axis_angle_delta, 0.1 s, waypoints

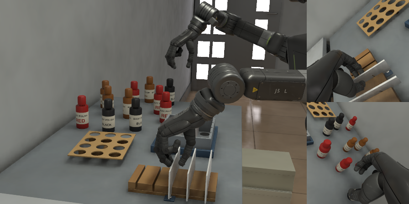R 529 -168 984, 0 0 -100, 98 21 0, 44, tips 15 17 124, 23 76 125, 6 76 125, -10 40 66, -21 39 60. L 636 476 870, 0 0 -100, -96 29 0, 13, tips 15 -32 124, 24 -60 126, 6 -60 126, -10 -40 66, -22 -39 60. Base. Camera 767 1329 1243, -9 -96 -26, -100 8 2

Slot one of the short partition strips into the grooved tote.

right position: 0.0 0.0 0.0; rotation: 0.52 -0.81 -0.28 0.2; gripper: 4.3; thumb: 0.0 0.0 0.0; index: 0.0 0.0 0.0; middle: 0.0 0.0 0.0; ring: 0.0 0.0 0.0; little: 0.1 0.0 -0.1
left position: 0.1 0.0 -0.6; rotation: 0.56 -0.80 0.24 0.3; gripper: 0.2; thumb: 0.0 -0.5 0.0; index: 0.0 0.8 0.0; middle: 0.0 0.8 0.0; ring: 0.0 0.1 -0.1; little: 0.0 0.0 -0.2
